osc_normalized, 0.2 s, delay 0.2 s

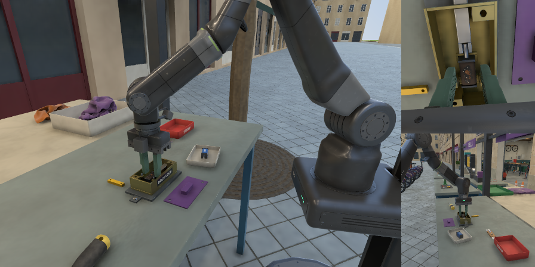R 602 93 50, 0 0 -100, -96 27 0, 31. Base. Camera 364 643 404, 16 -91 -38, -99 -17 0

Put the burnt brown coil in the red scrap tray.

[-0.001, 0.001, -0.005, 0.000, 0.000, 0.000, 0.44, 0.000, 0.000, 0.000]
